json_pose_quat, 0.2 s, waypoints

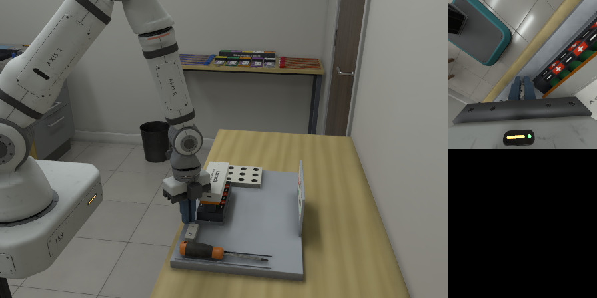R 397 167 847, 0 0 -100, 70 71 0, 7. Base. Camera 613 -664 1440, -13 90 -42, 99 15 0
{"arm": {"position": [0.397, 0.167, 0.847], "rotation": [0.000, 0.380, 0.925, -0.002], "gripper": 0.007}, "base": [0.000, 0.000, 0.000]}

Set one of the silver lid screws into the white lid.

{"arm": {"position": [0.398, 0.167, 0.854], "gripper": 0.000}}
